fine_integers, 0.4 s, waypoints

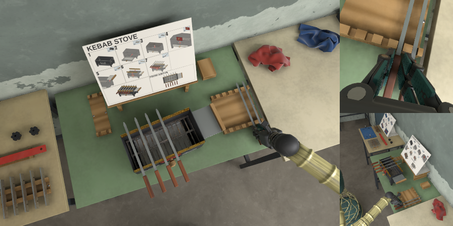R 607 -597 40, 47 -7 -88, -14 -99 0, 19. Base. Camera 540 -104 1221, 26 -13 -96, -43 -90 0
60725,-59710,4034,30057,-2047,7601,1936,0,0,0

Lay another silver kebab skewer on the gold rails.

60728,-59773,4089,30052,-2054,7607,40,4,0,3
